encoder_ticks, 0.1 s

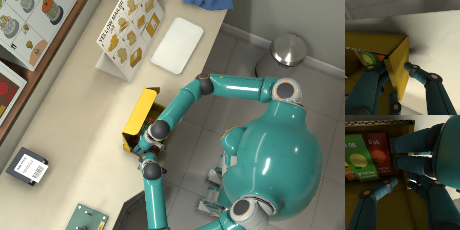R joints 78 13 -53 85 48 -93 -13, 498 105 914, 32 15 -94, 1 99 16, 19, tips 0 -19 145, 12 17 146, -12 18 147. L joints 47 53 -40 116 62 -74 -34, 456 127 861, 28 -37 -89, 13 93 -34, 6, tips 0 11 145, 12 -12 146, -12 -11 146. Torso joints 473. Base. Camera 337 452 2390, 5 -34 -94, -92 -38 9
2938,2195,1440,3015,2592,986,1899,19,0,-19,145,12,17,146,-12,18,147,2587,2648,1591,3372,2748,1204,1658,6,0,11,145,12,-12,146,-12,-11,146,473,0,0,2048

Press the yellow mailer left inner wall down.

2932,2195,1432,3010,2588,991,1897,20,0,-19,145,12,18,147,-12,18,147,2587,2648,1591,3371,2748,1206,1656,0,0,2,141,12,-5,143,-12,-4,143,472,0,0,2048
